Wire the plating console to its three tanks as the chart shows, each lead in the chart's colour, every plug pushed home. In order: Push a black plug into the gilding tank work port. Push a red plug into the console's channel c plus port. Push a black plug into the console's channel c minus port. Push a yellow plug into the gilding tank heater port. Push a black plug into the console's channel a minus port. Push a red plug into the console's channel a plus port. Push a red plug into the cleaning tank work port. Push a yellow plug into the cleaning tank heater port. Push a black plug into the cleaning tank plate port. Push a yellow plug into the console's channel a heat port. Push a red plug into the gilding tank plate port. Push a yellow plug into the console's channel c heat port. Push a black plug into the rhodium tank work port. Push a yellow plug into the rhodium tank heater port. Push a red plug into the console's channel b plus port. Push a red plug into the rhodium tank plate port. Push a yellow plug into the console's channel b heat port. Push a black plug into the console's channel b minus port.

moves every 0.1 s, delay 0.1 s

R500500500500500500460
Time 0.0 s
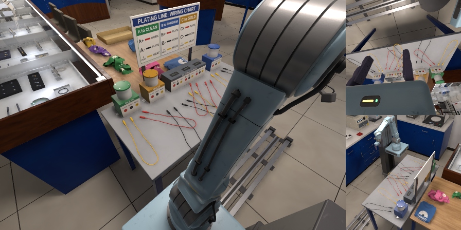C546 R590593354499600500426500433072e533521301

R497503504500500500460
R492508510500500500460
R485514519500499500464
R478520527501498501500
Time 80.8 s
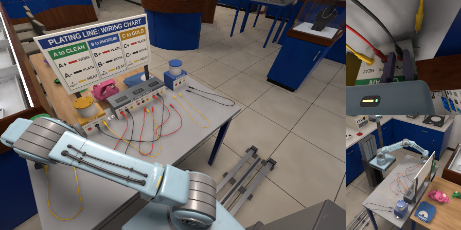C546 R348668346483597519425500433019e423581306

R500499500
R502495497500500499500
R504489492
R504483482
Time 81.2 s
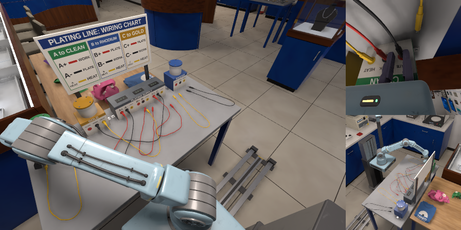C546 R349666344484597519425501433019e423579304

R501481474500501500503
R495490468500504500500
R490503469500507501500
R490515481500506501500
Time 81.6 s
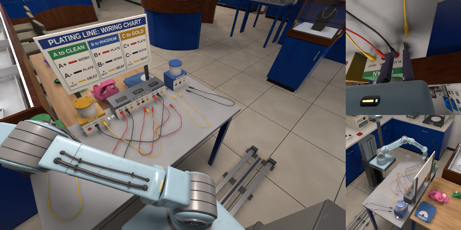C546 R348662332484597520422500438022e424576295

R494521493500505500500
R497518500
R498512501
R499505501
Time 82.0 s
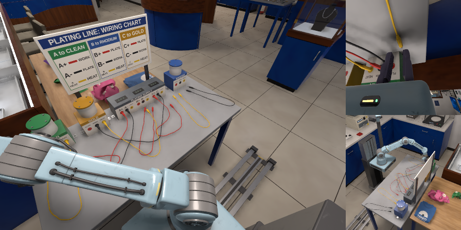C546 R346669330485597521419500441022e421582294

R500502501
hold
hold
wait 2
R499505501500501501500
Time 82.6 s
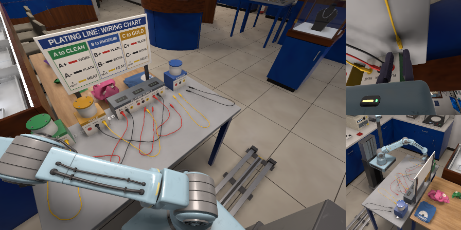C546 R346670330485597521419500441022e421582294

R499511503500503501500
R498514504500503500500
R498515504500502500500
R498514503
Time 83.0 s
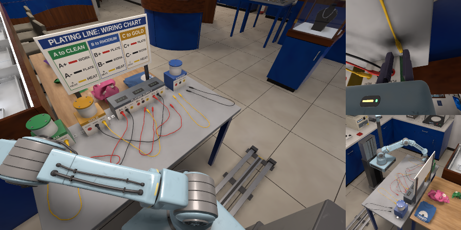C546 R345675332485596522417500444022e419586295

R499511502500501500500
R499508501
R499504501
hold
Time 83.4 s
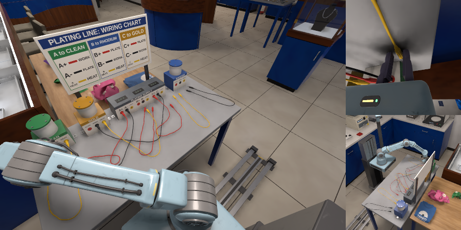C546 R345679332485596522416500445022e418589295

R500501500
R500501500500500500478
hold
hold
hold
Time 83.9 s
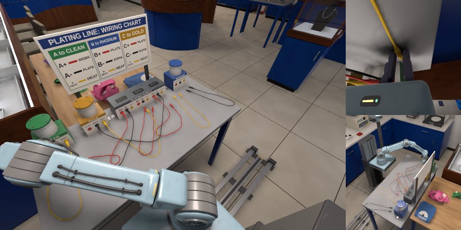C546 R345679333485596522416500445011e418590296

hold
hold
R504494494
R508486489
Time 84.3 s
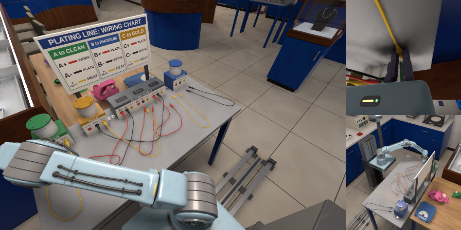C546 R345679332485596522416500445010e418588295

R511472488
R514463492500499500500
R522465504
R530474517
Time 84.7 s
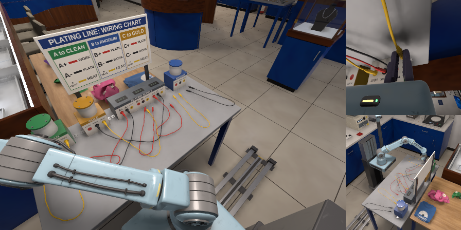C546 R350668328485596522417499445010e422577291

R535486527499499499500
R537495530499498499500
R538499533500498500500
R537500532500498500500
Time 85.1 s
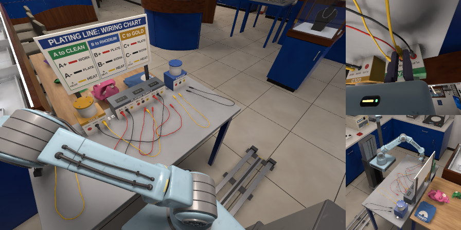C546 R366661340485597521418499443010e432562300

R537500532500498500500
R538500534500498500500
R537500533
R537500532500498499500
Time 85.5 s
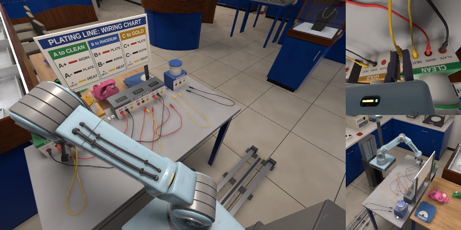C546 R383661355483596520420499440010e440555312

R538500532
R539500533500498500500
R538500533500498500500
R538500533500498500500
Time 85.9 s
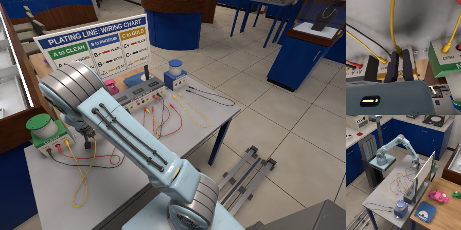C546 R399661370483597520422499438010e450551325

R537500532500498500500
R538500533500498500500
R539500533
R539500533500499500500
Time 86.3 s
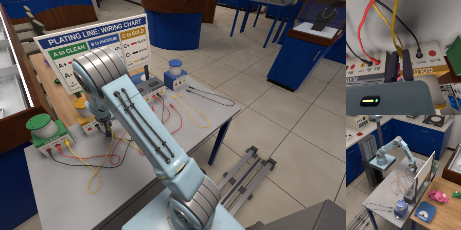C546 R416661384483597519424499435010e462550337

R538500533500498500500
R538500533
R538501533
R535503532
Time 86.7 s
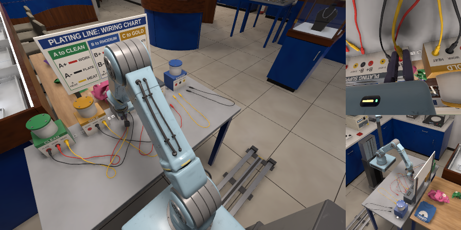C546 R432661399482597519425499434010e475550349

R526509531
R514515528
R501517523
R492513518
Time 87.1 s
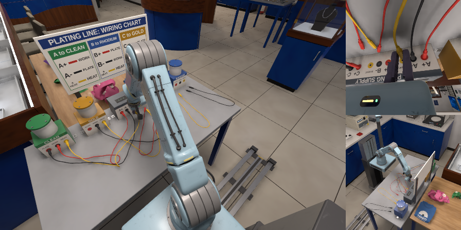C546 R441665411482597519425499434010e480555356

R490507512
R492502509
R496500505
hold
